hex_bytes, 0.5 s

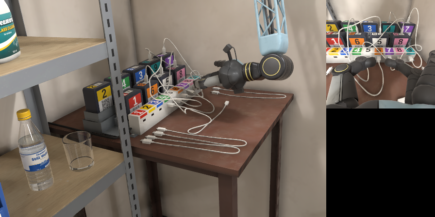R 98 378 1172, -80 26 55, 57 2 82, 20, tips 0 -23 158, 30 125 156, 0 20 160, -30 125 156. Base. Camera 484, -3 37 93, 100 9 0

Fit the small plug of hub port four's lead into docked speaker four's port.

7F08227496935EEBB6F4A8008417DC8007C583080078A7CE8007CE82C800800800
